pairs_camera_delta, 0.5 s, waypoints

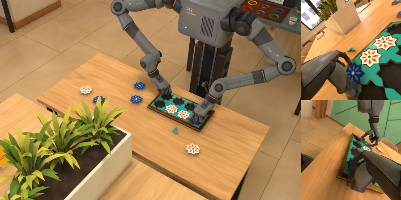R 78 -37 2042, 3 69 73, 72 48 -49, 0, tips 17 36 108, 25 56 110, 6 45 63, -14 43 56. L 250 108 1875, -7 70 71, 72 -46 53, 33, tips 17 -13 112, 27 -80 113, 6 -45 64, -14 -43 56. Base. Camera 1364, 3 -74 -67

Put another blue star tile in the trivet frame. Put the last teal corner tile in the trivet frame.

R: position x=-15 y=-18 z=-17 rotation rx=+0.0 ry=+3.2 rz=+3.0 grip=+12 thumb thumb_x=+0 thumb_y=-12 thumb_z=+0 index index_x=+1 index_y=+12 index_z=+0 middle middle_x=+0 middle_y=-2 middle_z=+7 ring ring_x=+0 ring_y=-1 ring_z=+5 | L: position x=-15 y=-17 z=-24 rotation rx=-0.7 ry=+7.2 rz=+6.2 grip=-11 thumb thumb_x=+1 thumb_y=-9 thumb_z=-4 index index_x=+0 index_y=+9 index_z=-4 middle middle_x=+0 middle_y=+2 middle_z=+11 ring ring_x=+0 ring_y=+3 ring_z=+10 | base forward=+0 left=+0 turn_left=+0.0
